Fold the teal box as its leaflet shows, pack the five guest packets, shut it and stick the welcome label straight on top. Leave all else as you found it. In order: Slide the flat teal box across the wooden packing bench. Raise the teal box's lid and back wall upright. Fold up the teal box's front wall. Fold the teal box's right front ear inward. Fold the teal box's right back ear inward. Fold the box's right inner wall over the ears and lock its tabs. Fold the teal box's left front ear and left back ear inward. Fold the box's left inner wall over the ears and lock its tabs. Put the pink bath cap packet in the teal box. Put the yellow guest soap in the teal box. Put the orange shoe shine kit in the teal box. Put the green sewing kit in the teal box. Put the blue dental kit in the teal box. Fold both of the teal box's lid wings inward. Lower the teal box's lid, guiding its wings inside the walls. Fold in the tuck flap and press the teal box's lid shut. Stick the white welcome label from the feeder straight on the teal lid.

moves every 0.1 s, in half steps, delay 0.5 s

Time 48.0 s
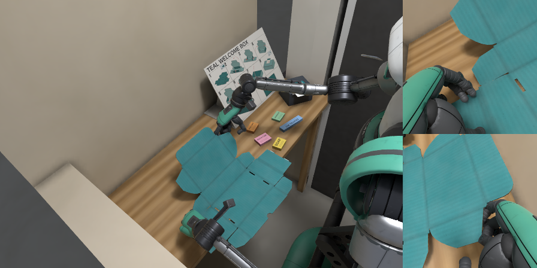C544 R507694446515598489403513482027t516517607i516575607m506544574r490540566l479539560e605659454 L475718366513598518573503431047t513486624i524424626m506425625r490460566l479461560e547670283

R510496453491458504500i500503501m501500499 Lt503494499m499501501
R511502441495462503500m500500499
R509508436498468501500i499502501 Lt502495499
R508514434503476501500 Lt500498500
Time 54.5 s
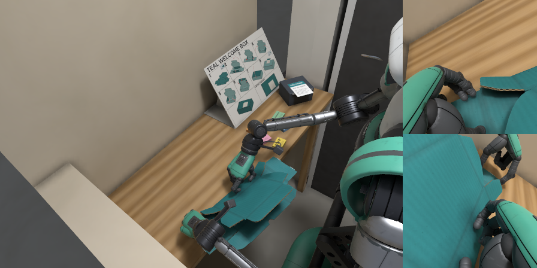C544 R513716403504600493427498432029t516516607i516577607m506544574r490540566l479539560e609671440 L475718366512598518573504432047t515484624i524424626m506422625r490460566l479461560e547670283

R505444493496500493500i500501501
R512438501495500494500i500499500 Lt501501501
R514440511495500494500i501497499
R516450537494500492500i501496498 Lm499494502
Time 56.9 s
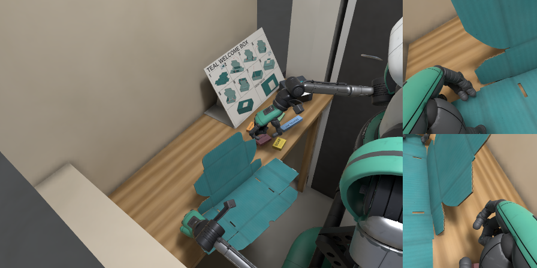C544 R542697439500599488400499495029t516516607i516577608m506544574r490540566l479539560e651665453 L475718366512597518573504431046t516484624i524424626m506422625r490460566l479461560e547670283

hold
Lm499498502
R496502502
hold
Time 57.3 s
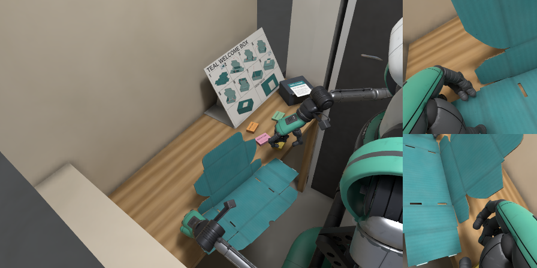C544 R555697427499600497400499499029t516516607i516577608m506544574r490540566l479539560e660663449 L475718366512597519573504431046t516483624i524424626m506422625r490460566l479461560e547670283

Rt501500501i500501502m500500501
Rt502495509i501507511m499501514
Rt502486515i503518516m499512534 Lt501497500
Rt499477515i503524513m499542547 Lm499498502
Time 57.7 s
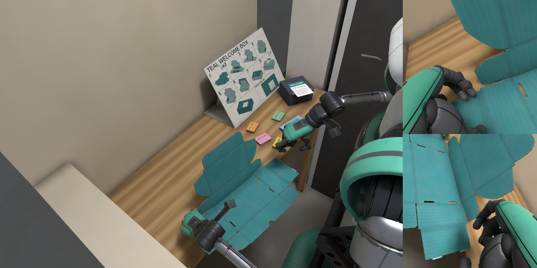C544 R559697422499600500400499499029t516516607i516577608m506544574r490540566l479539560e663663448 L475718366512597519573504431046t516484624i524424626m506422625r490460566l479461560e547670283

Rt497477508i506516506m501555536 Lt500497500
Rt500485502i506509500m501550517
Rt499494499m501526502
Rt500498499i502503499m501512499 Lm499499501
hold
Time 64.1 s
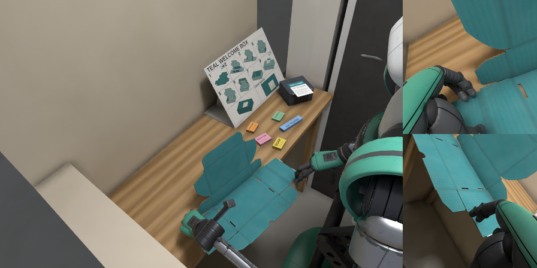C544 R575716403484599503402484514096t515488623i524606624m506606625r490540566l479539560e687657425 L475718366513597518573503432045t515483625i524424626m506423625r490460566l479461560e547670283

Lt500506500
hold
hold
Lm500499502
hold
hold
hold
Lt499504500
hold
Lt499503500
hold
hold
Lt499502500m499498501
hold
hold
Lt499501500
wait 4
Lt499500501
hold
Lm500499502
Lt499500500
hold
Lm499500501
hold
hold
hold
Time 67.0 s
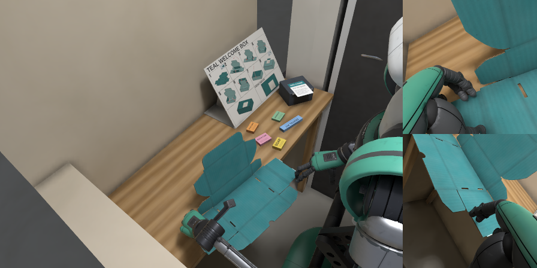C544 R575716403484599503402484514096t515488623i524606624m506606625r490540566l479539560e687657425 L475718366513597518573503432046t515484625i524424626m506423625r490460566l479461560e547670283

hold
hold
Lt499499499
Lm500501501
hold
hold
Lt499498500
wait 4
Lt499498501
hold
hold
Lt499498500
hold
hold
Lm499502501
hold
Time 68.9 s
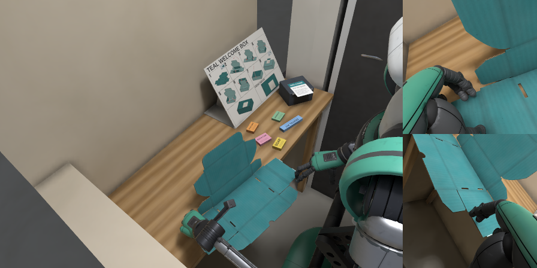C544 R575716403484599503402484514096t515488623i524606624m506606625r490540566l479539560e687657425 L475718366513597519573504432046t515483625i524424626m506422625r490460566l479461560e547670283

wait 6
Lt499498499
hold
hold
Lm499502501
Lt500499500
hold
hold
hold
hold
Lm500502501
Lt501500501
hold
hold
hold
hold
Lt500501500m499502500
hold
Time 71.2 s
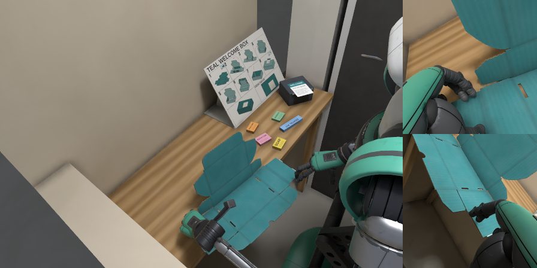C544 R575716403484599503402484514096t515488623i524606624m506606625r490540566l479539560e687657425 L475718366512597519573504432044t515482624i524424626m507423625r490460566l479461560e547670283

hold
hold
Lt501502500
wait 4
Lt501502500
hold
Lm499502501
R498500501499500498500 Lt501502501
R497498504496496491500 L505516497
R498498505492492484500 Lm499501501
R496504506492490479500 L505514497
R497516508491490478500 Lt501503500
R494526510491492482500
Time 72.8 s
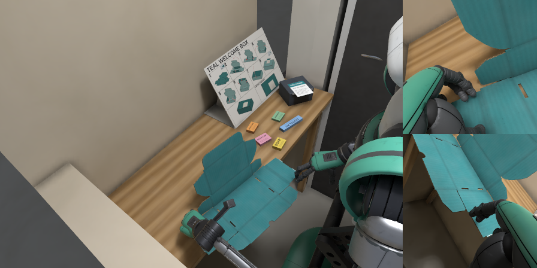C544 R575716403485599502402485514096t515488623i524606624m506606625r490540566l479539560e687657425 L475718366513597518573504431045t515483624i524424626m506423625r490460566l479461560e547670283

R491530513494494487500 L505512497498498496500
R487520520497494495500 L505512497498496496500t501503500
R486508527499492498500 L504512498498492496500
R484500535500490500500 L503512496498490496500t500499500
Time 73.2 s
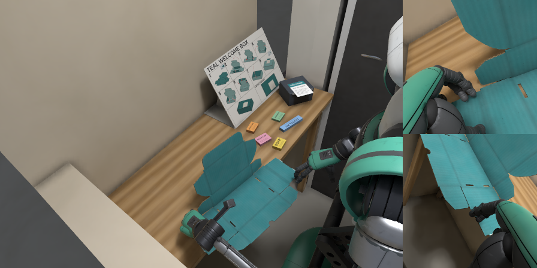C544 R576717404495600498401495510096t515488623i524606624m506606625r490540566l479539560e683658431 L475718366513597518573503431045t515483625i524424626m506423625r490460566l479461560e547670283

R483500537500490500500m500501500 L503512496498488496500t499498500
R479500539500490500500 L503512496496488497500
R478500537500490500500 L501512497496488497500t499498500
R479500535500490500500 L501512497498490496500
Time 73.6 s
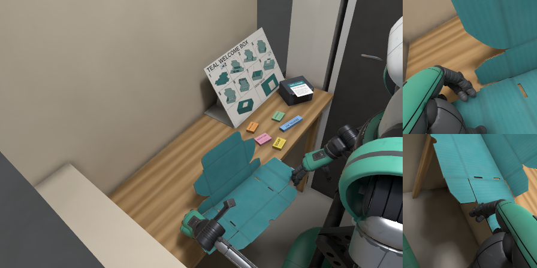C544 R574721408503600494400503504096t515488623i524606624m506606625r490540566l479539560e677660437 L475718366513597519575503433047t516485624i524424626m506423625r490460566l479461560e548671283

R483500529500490500500 L501512497499492498500
R485498523500492500500 L503512496499492498500m500500502
R488500517 Lm500499502
R494500510500498500500 Lt499499500
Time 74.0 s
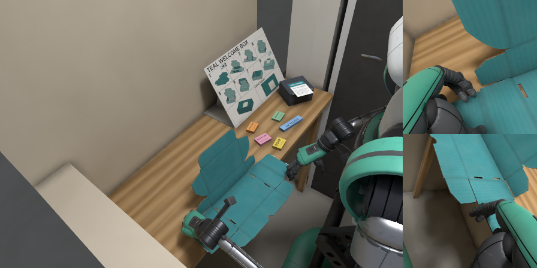C544 R571721415503600495400503498096t515488623i524606624m507606625r490540566l479539560e674659443 L475718366511597519579503439046t515484624i524424626m506424625r490460566l479461560e550672283

Lt499499500
hold
Rm499501499 Lm499498501
L502512499
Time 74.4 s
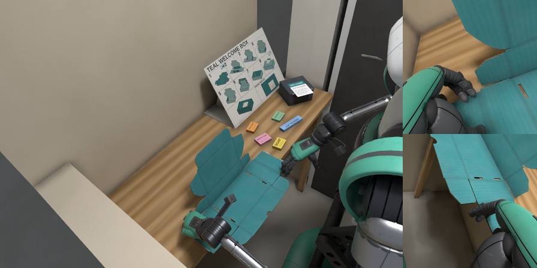C544 R568721420504600495400504491096t515488623i524606624m507606626r490540566l479539560e670657449 L475718366510597521582503444045t515483624i524424626m506424625r490460566l479461560e551673284

hold
Lm499498501
R499500498
Lm499497501
hold
Rm500500501
hold
Lm500497502
R497500499m501499500e495492513
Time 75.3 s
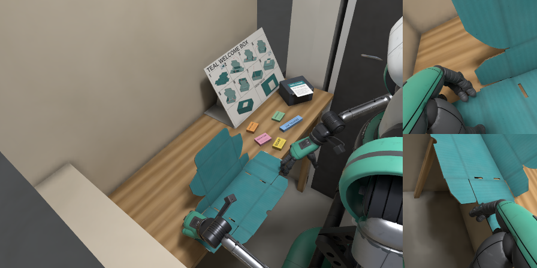C544 R568721421504600495400503491096t515488623i524606624m506607625r490540566l479539560e670657450 L475718366510597520583503444044t515483624i524424626m506424625r490460566l479461560e552673285

Re487482529 Lt500501500
Re482474540
Re482474540 Lm500496502
R500496500t500504501i500492501m500496500e484476535 L505506497496502497500t500503500i500497500m500493502
R501486497t500509501i500486501m500491500e491480522 L515486495496512497500t500504500
R501476497t500511501i500485501m500488500 L526466498497522499500t500503500m499493501
R502470495t500512500i500487500m500488500 L537458515496532502500t500501500m500498500
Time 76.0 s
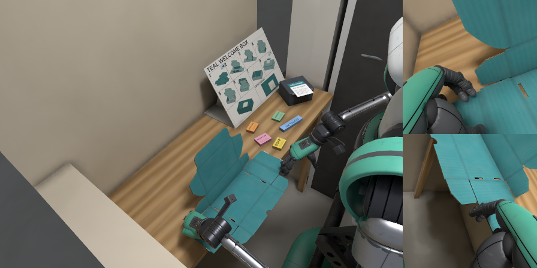C544 R568721421504600495400503491096t515488623i524606624m507606625r490540566l479539560e668654454 L475718366510597520583503444045t515483624i524424626m506424625r490460566l479461560e552673285

R505470496t500512500i500487500m500488500 L548464530495538504500m500502499
R504468494499500503500t500513500i500488500m500488500 L555474544495540504500m500503499
R500468491500502504500t500514500i500489500m500488500 L555482549496540502500m500503499
R491474482502504508500t500512500i500495500m500488500 L555486553496540502500
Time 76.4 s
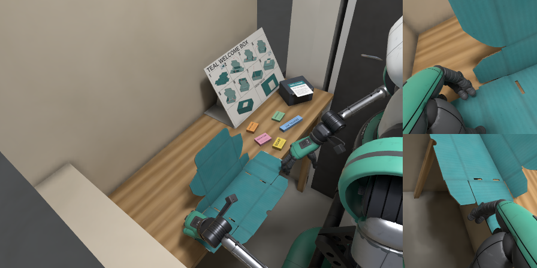C544 R568720421504600495400504491089t515494624i524595625m507600625r490540566l479539560e666651459 L477717365512598518580502440051t515486624i524421626m506418627r490460566l479461560e551672283

R482482473502506513500t500501500i500499500m500499500 L552488550497540504500e479504521
R478490469501508515500t501511499i499493499m500495499r500500498l500500499 L547490546498538505500
R477492467502510517500t500501500i500498500m500497500r501500500l501500500 L542492540498538505500
R477496467503510516500i500499500m500498500r500500501 L531496532498538510500
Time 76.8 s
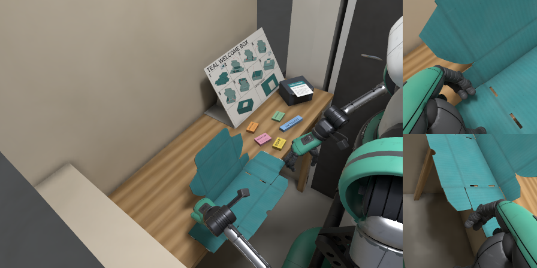C544 R568714420503600495400502491058t515509624i524580625m507585625r490540566l479539560e666648460 L486710372513598512562502422052t515486624i524421626m506419626r490460566l479461560e548669280

R475496468503510516500t500498500m500499500r500500501 L523500524499538512500
R475496468503508516500m500499500 L516502519499538512500
R477496467503508519500t500501500 L512504516500538513500
R477498467503508519500 L509506513500536513500
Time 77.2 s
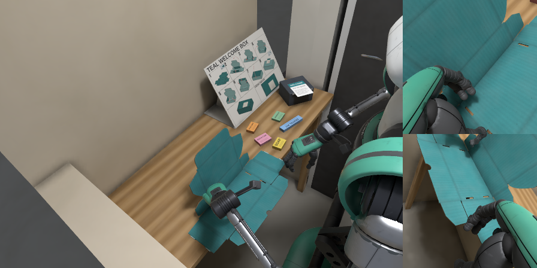C544 R564710415494600496400494496041t515519624i523573625m507578625r490540565l478539559e667652457 L496708381512599506539501408051t515486624i524421626m506420626r490460566l479461560e543669284

R477498467502510517500 L506506513501536515500
R475498468503510516500 L506506513501536515500
R475496468503508516500 L505508511502536513500
R475496468503508516500 L505508511502538513500
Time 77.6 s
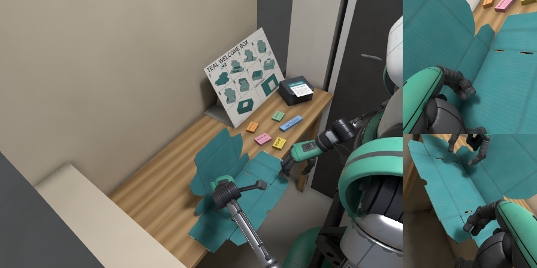C544 R559709408483598499402483502041t515519624i524574625m507575625r490540566l479539560e668660448 L501708386506600502513502401051t515486624i524421626m506420626r490460566l479461560e538669287

R475496468502510517500 L503512512501538511500
R477498467503510519500 L498514514500538509500
R477498467503508519500 L495520513500536504500
R478498469503508516500e496514451 L493526512501532502500
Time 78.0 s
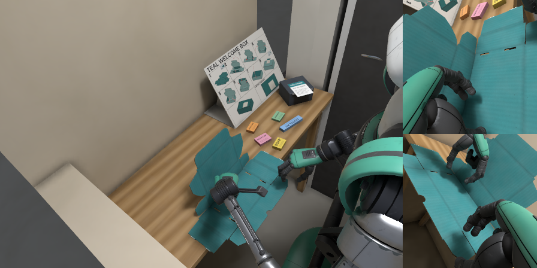C544 R554709402471596502405471508040t515519624i524574625m507574625r490540566l479539560e668667437 L502710389495600502487502401051t515486624i524421626m506420626r490460566l479461560e535667289

R478496473503508514500e492512457 L493534508501524502500
R483498479501506511500e495508462 L495538504500514500500
R488498486500504509500 L498536501
R494500492 L500522500
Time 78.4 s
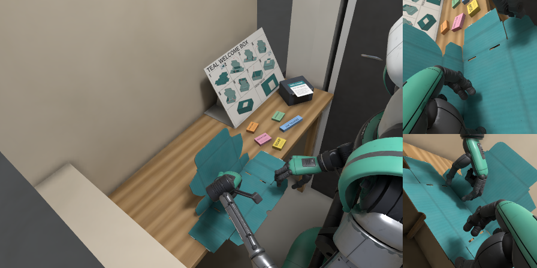C544 R548708395460591506410459513040t515519624i524574625m507574625r490540566l479539560e669671425 L502712391489599504461500408051t515486624i524421626m506420626r490460566l479461560e531666292

hold
hold
Lt501499500i500498500
hold
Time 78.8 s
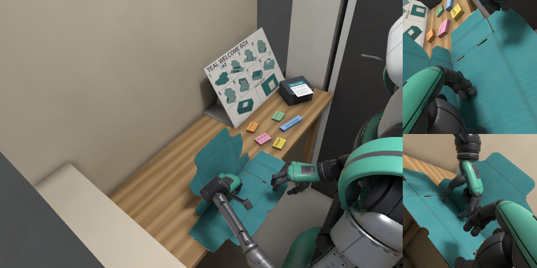C544 R544707390452587509414451516040t515519624i524574625m507574625r490540566l479539560e667674416 L501718393490599507448501415051t515486624i524422625m506420626r490460566l479461560e529667297

Lt501499500
R497500504 Li500498501
Li500497501
Lt502499501
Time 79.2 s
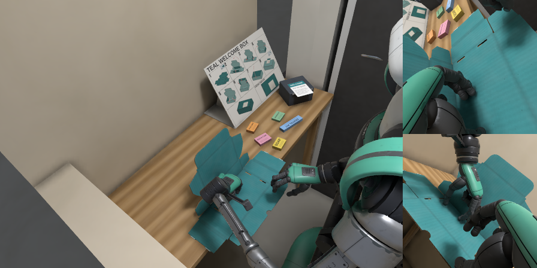C544 R544707389451586509415450517040t515519624i524574625m507574625r490540566l479539560e667674414 L501718393490599507448501415051t514486624i524422625m506420626r490460566l479461560e529667298

hold
hold
R497522499 Lt502499500
R496546497
R495562498 Li500496501
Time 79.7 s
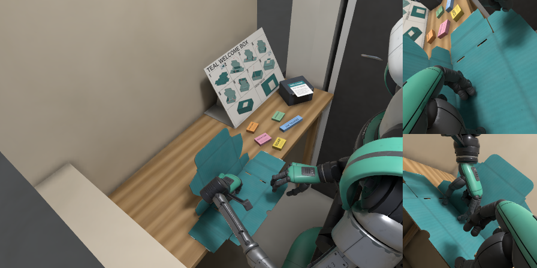C544 R544707390451586509415450517040t515519624i524574625m507574625r490540566l479539560e667674414 L501718393490599507448501415051t514486624i524422625m506420626r490460566l479461560e529667298

R493560499
R482544509 L501520497
R469524519
R461504526
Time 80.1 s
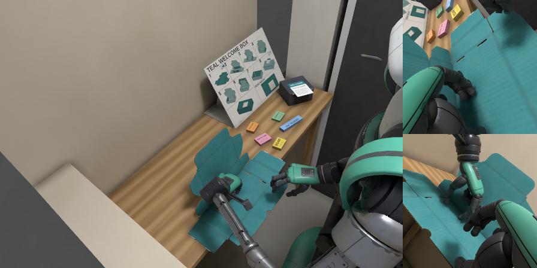C544 R544710389451587509415450517040t515519624i524574625m507574625r490540566l479539560e667674414 L501718393490599507448501415050t515486625i524422625m506420626r490460566l479461560e529667298

R464490522 Li500495501
R476468514e482506522
R487450509e490502525
R487442511 Lt503499500
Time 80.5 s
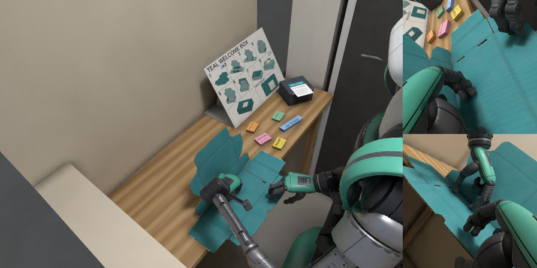C544 R541720390451586509415450517040t515519624i524574625m507574625r490540566l479539560e666675411 L501718393490599508448501415050t515486624i524422625m506420626r490460566l479461560e529667298

R479442517t500507500 Li501495500
R469450524
R462462532t500509499
R456478537t500511499
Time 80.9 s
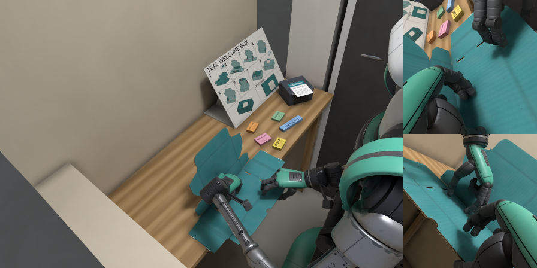C544 R536715394451587509415450517045t515514625i524574625m507574625r490540566l479539560e660677415 L500718393490599508448501415050t515485624i523421626m506420626r490460566l479461560e529667298

R453492541t500512498
R458506536t500513498 Lt502501501
R464514531t500512498 Li502496501
R471520523t500512499
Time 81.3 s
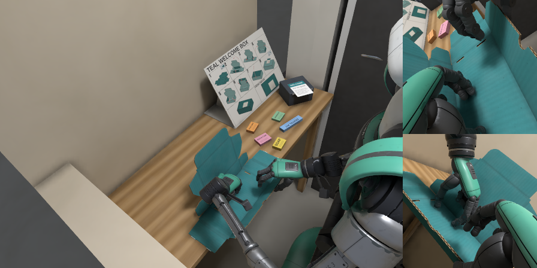C544 R531706398451586509415450517046t515513625i524574625m507574625r490540566l479539560e656678419 L500718393490599508448501415050t515485624i523420625m506420626r490460566l479461560e529667298

R475522521
R480528519t499510499 Lt502502500
R485526514t498507499 Li502496500
R500508504501502497500t498506499 Li503496500
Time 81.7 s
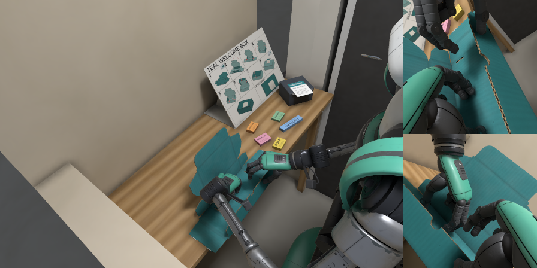C544 R524706404451587509415450517042t515517624i524574625m507574625r490540566l479539560e650679422 L500718393489599508448501415050t515485624i523420625m506420626r490460566l479461560e529667298

R515488495500506496500e511500499 Lt502502500
R538472481500506496500t498502500e530496494 Li503497500
R557464472500504496500t498500500
R567470469t499498500
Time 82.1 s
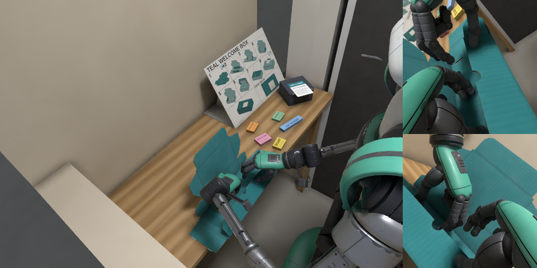C544 R520708407451587509415450517037t516522624i524574625m507574625r490540566l479539560e647680424 L500718393489599508448501414050t515485625i523420626m506420626r490460566l479461560e529667298

R564480471t499497500 Lt501502500
R539492481t500495501 Li501498501
R516498492t501495501
Li501498501
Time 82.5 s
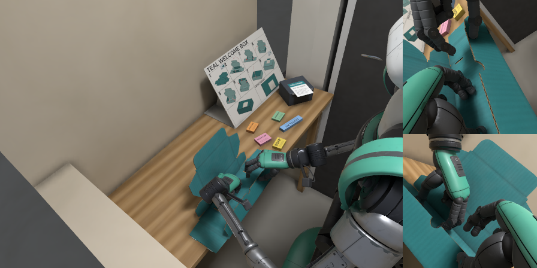C544 R525705404454588510414452520033t515526624i524574625m507574625r490540566l479539560e649680423 L500718393490599507448501414051t516485624i524420625m506420626r490460566l479461560e529667298

hold
Lt501501501
hold
hold
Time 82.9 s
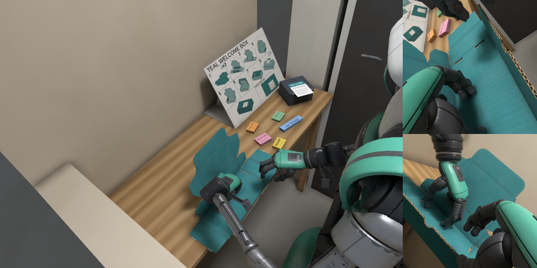C544 R536701400454588510414453520037t514522624i524574625m507574625r490540566l479539560e659677421 L500718393489599508448501414051t515486624i524420625m506420626r490460566l479461560e529667298

R497502499 Lt501501500i501498500
hold
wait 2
R499504503497504495500t500494500i500505500m500505500 L504516494
R498510505492510488500t500489500i500511500m500511500 L504514494i501499501
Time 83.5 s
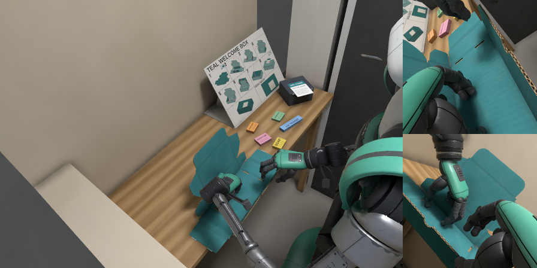C544 R536701400454588510414453520039t515520625i524574625m507574625r490540566l479539560e659677421 L500718393490599508448501414051t515486625i524420626m506420626r490460566l479461560e529667298

R496518506488516479500t500488500i500512500m500512500 L502510495
R499522507485520474500 L502508495
R499524507483522470500
R500528509481524471500 Lt500501500i502500500
R499534507481524471500 L505508496
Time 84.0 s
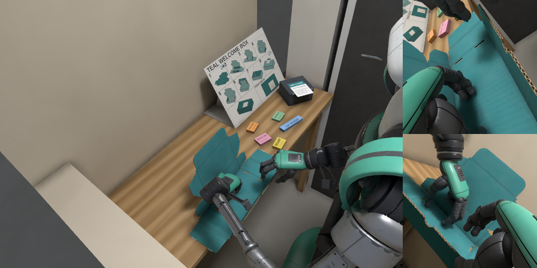C544 R536701400455589510414454521041t515519625i524575625m507575625r490540566l479539560e659677420 L500718393490599507448501414051t515486624i524420625m506420626r490460566l479461560e529667298

R499538503481522471500e458510487 Lt499500500i502501500
R501540497483518475500e459506511
R505538493486512480500e469504522 Li501501500
R511526490492508488500e490502512 Lt500499500
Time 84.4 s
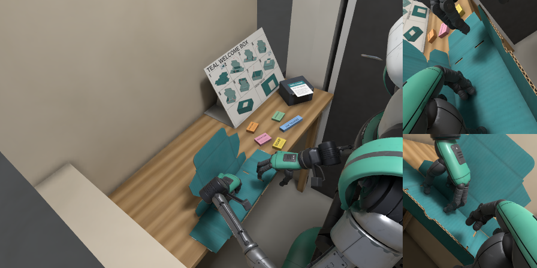C544 R536706401471596506411471536064t515507625i524587625m507587625r490540566l479539560e653680415 L500718393490599507448501414052t516486624i524419626m506420626r490460566l479461560e529667298

R516512488
R519502484499500498500 Li501501500
R519500489498500501500
R512496507495506503500 L503510496i500502500
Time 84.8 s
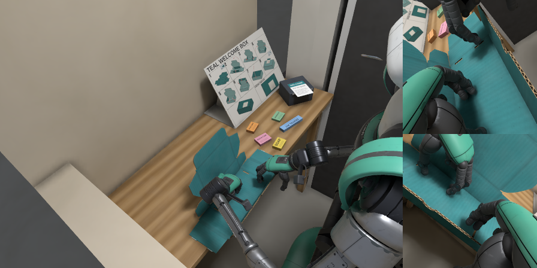C544 R537713401490599496415493551065t515507625i524587625m507587625r490540566l479539560e645682411 L500718393490599507448501414052t515487624i524419626m506420626r490460566l479461560e529667298

R505492529490510507500 L501514497t500499500
R503492547488512508500 L501516497
R503498556490510507500 L501518497t500498500
R505504560492506506500 Li499502500
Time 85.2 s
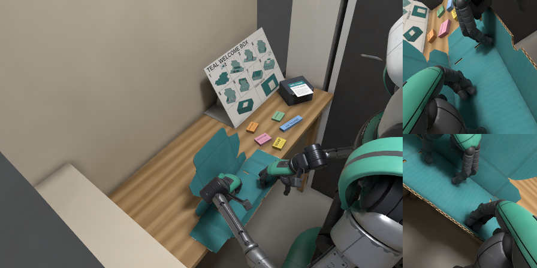C544 R540717399495600493416500555065t515507625i524587625m507587625r490540566l479539560e645682413 L500718393490599507448501414052t515486624i524420625m506420626r490460566l479461560e529667298

R505508555494502505500
R505506538 L498520496
Lt501497500
hold
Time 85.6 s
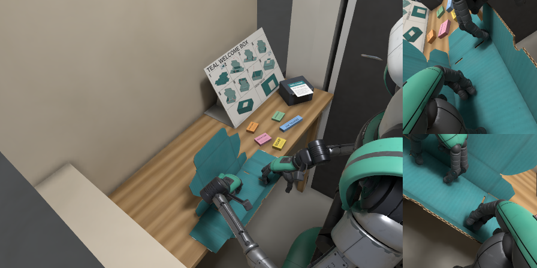C544 R542715403491599488419500559065t515507625i524587625m507587625r490540566l479539560e649681414 L501718393490599507448501415052t515487624i524420625m506420626r490460566l479461560e529667298

Lt501496500
hold
hold
R487502515499494498500 Li499503501
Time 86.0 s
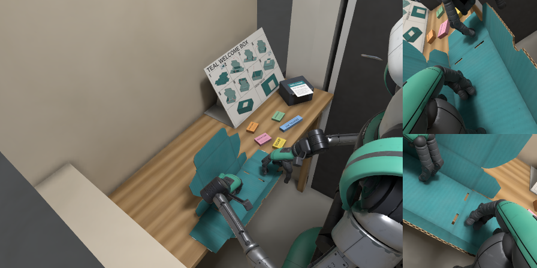C544 R543716413487598483421500561065t515507625i524587625m507587625r490540566l479539560e654679419 L501718393490599507448501415052t514487624i524421625m506420626r490460566l479461560e529667298

R476502528499488498500 Lt502495500
R463492538500490500500
R460482535
R452474530 L498520496
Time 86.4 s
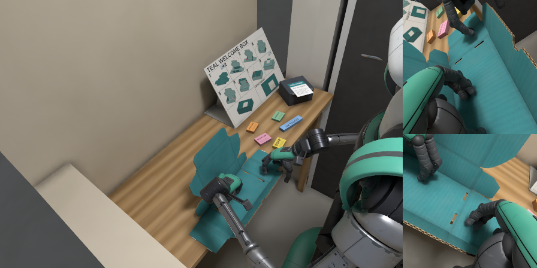C544 R543716413487598484421500561065t515507625i524587625m507587625r490540566l479539560e654679419 L501718393490599507448501415052t514487624i524420625m506420626r490460566l479461560e529667298

R446476518e445506516
R444478499e440506505 Lt502495500
R446484480
R454492465
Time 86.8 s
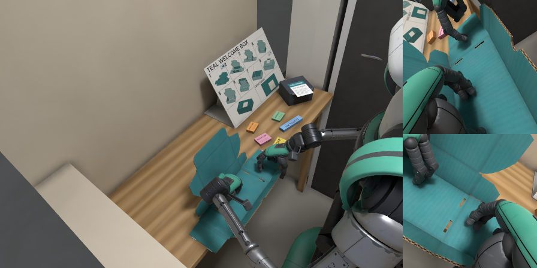C544 R539715418488598483417500556066t515506625i524587625m507587625r490540566l479539560e650679423 L501718393490599508448502415051t515487624i524421626m506420626r490460566l479461560e529667298

R461500457t503502500 Lt502495500i499502500
R470504457e468502489
R481506465t504502500e479500497 Lt502495500
R500502500
